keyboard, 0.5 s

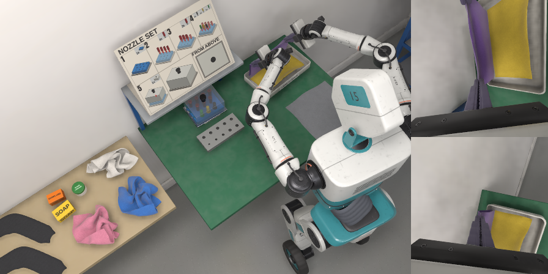R 248 1640 1377, -40 78 48, 50 62 -60, 3. L 83 1640 1241, -39 78 49, 49 62 -61, 2. Base. Camera 1763, -8 88 46, 100 9 0

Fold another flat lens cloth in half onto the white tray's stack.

R> d21 f21 s26 k3 l3 L> d21 f21 s26 k3 l2 x1
